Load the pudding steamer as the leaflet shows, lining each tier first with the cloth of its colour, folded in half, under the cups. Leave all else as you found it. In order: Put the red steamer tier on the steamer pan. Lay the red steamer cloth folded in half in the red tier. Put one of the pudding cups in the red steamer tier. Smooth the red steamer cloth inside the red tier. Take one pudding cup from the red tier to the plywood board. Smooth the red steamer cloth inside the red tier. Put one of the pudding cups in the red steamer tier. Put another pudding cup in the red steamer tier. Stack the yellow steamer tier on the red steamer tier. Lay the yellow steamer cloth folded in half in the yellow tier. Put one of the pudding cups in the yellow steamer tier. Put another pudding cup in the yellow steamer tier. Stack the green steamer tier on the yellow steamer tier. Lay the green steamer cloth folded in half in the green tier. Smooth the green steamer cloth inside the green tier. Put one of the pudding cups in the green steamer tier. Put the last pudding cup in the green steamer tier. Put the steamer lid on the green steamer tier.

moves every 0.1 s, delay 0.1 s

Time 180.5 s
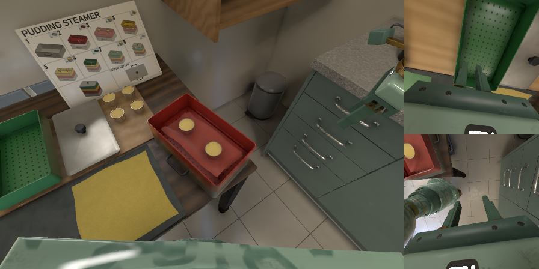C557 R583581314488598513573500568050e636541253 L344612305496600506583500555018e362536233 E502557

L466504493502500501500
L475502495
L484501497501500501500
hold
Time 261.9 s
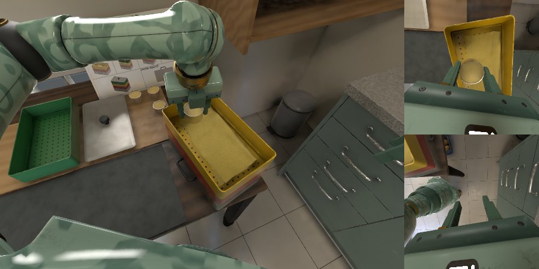C555 R596582296491598515584500554050e638542228 L498589328496598517598500521050e426543320 E512555

L534500473500503500500
L532502474500503499500
L529506476500502499500
L521516482500502499500
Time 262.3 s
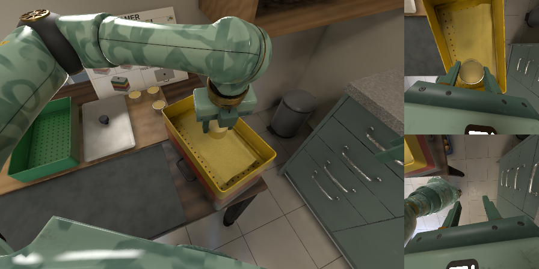C555 R596581296491598515584500554050e638542227 L513590316497598517599500517050e441540322 E512555

L513526489e514524497
L505531495e505530496
L501532498e500528495
L500526500e499522496
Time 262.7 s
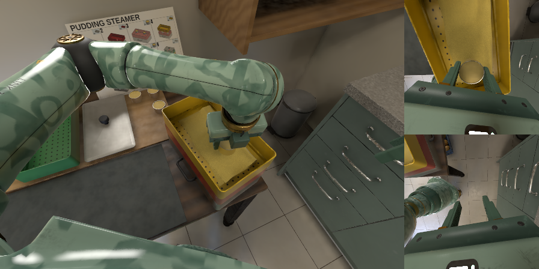C555 R596581296491598515584500554050e638542227 L518602312497598517599500516050e449549321 E512555

L499518500500500500500e499516497
L499510500
L500504500
L500503499
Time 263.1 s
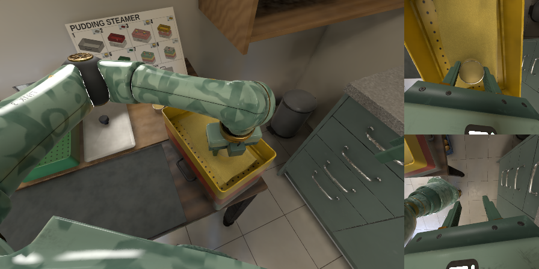C555 R596581296491598515584500554050e638542227 L518609312497598517599500516050e448556319 E512555

L500504499
L500504500
L499504500
L499503499
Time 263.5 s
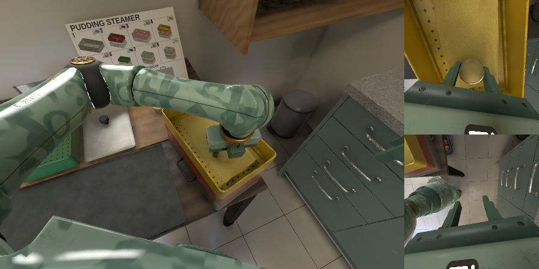C555 R596581296491598515584500554050e638542227 L518611312497599517599500516050e448558319 E512555

hold
L500500500
L500500500
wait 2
L500500499500500500510
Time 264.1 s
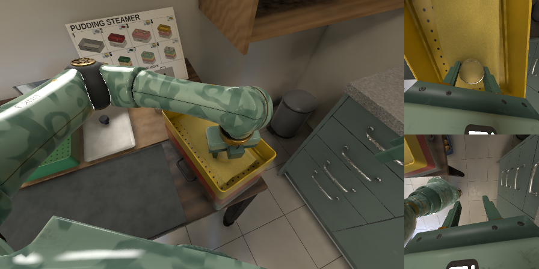C555 R596581296491598515584500554050e638542228 L518612312497598517599500516050e448558319 E512555

L500501499500500500504
L500501500500500500506
hold
hold
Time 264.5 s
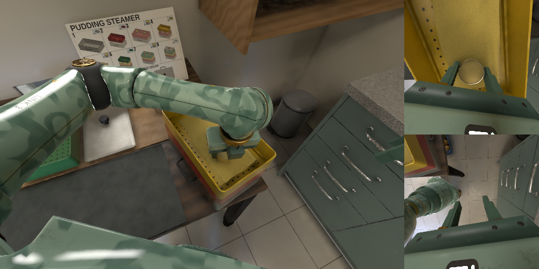C555 R596581296491598515584500554050e638542228 L518612312497598517599500516066e448558319 E512555

hold
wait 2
L499493499
L499483499
L499471501
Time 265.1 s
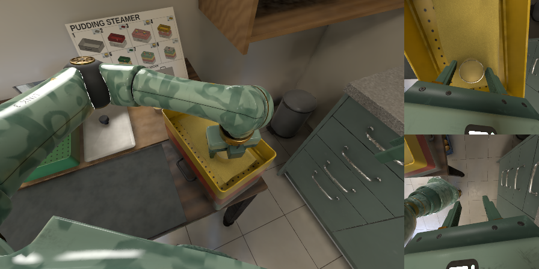C555 R596581296491598515584500554050e638542227 L518610312497599517599500516066e448558319 E512555

L499460502e499469506
L495459506e495470505
L488468514500499500500e487477503
L479480523500498500500e478488501
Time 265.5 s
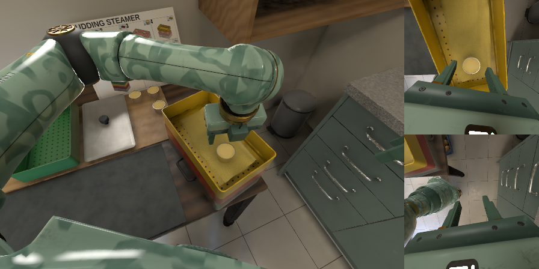C555 R596581296490598515584500554050e638542228 L516594314498598517599499516066e447545321 E512555

L472491531500497500500e469499500
L468498536500497500500e467505498
L467500538500497501500e468505497
L467499538500496501500e470506495
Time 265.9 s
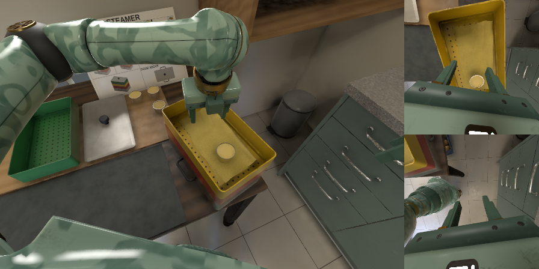C555 R596582296490598515584500554050e638542227 L504590329497599517598499520066e434544321 E512555

L467499538500496500500
L467500538500497500500
L466500538501497500500
L467500538501496500500
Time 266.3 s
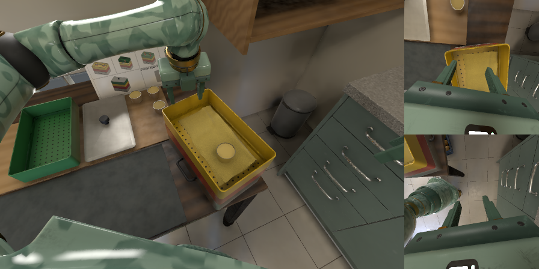C555 R596582296490598515584500554050e638542228 L489591346496599516597500525066e422547319 E512555

L467500538
L467499538501497501500e490507496
L467499538501496501500
L468499538501496500497
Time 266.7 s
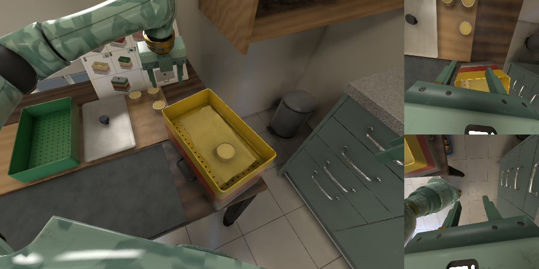C555 R596581296491598515584500554050e638542227 L474590363495599516595500530066e416548316 E512555

L468499538501497500497
L470504535501497500500
L475511529501497500500
L483523521
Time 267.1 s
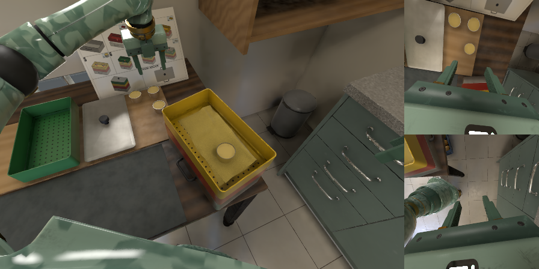C555 R596581296491598515584500554050e638542227 L460592379494599516594500535063e415550316 E512555

L491535512
L497544504
L500548501
L502547500
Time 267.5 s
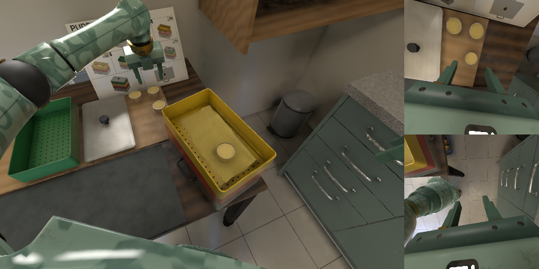C555 R596581296491598515584500554050e638542227 L456608384494599516593500535063e417556315 E512555

L503543499
L502535499
L502526499
L502516499
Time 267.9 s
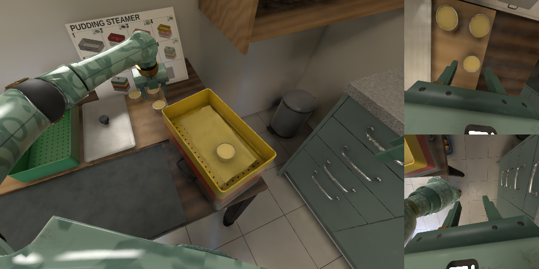C555 R596581296491598515584500554050e638542227 L456626384494598516594500535063e420565313 E512555

L501507499
hold
hold
hold
hold
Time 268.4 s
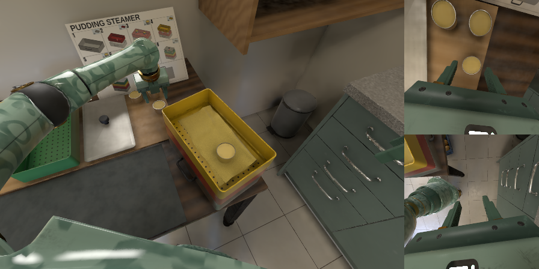C555 R596581296491598515584500554050e638542227 L456629383494598517594500535063e421567313 E512555

hold
L501499500
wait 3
L500503500
L500507500
